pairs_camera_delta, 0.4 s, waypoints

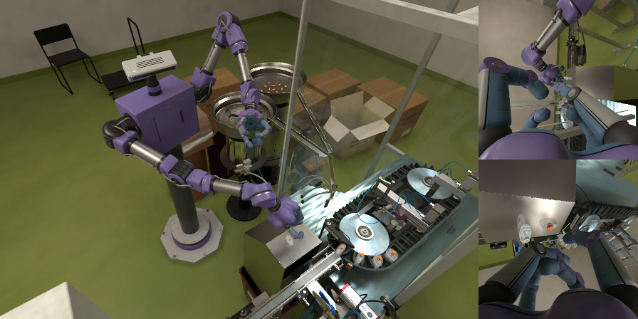R 251 277 1118, 63 56 54, 78 -49 -40, 0, tips 0 18 151, 27 0 179, 0 -23 112, -35 0 179. L 53 -68 1207, -2 90 -43, -86 20 46, 15, tips 0 0 179, 34 0 132, 0 -34 132, -34 0 132. Camera 1089, -2 -71 -71

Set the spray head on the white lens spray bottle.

R: position x=+17 y=+23 z=+27 rotation rx=+0.9 ry=+0.4 rz=+1.7 thumb thumb_x=+0 thumb_y=+6 thumb_z=-6 index index_x=+0 index_y=+0 index_z=+0 middle middle_x=+0 middle_y=-2 middle_z=-1 ring ring_x=+0 ring_y=+0 ring_z=+0 | L: position x=+0 y=+0 z=+0 thumb thumb_x=+0 thumb_y=-1 thumb_z=+0 index index_x=+0 index_y=+0 index_z=+0 middle middle_x=+0 middle_y=+0 middle_z=+1 ring ring_x=+0 ring_y=+0 ring_z=+0
